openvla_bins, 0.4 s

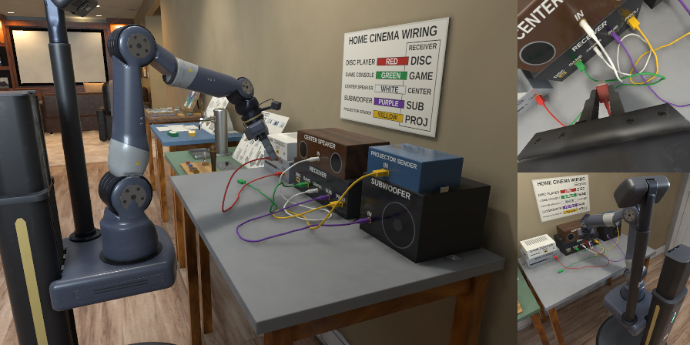R 44 -54 1186, 46 86 22, -1 26 -97, 20. Base. Camera 420, -1 -96 -26

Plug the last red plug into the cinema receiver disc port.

137 160 192 129 79 116 0 128 128 128
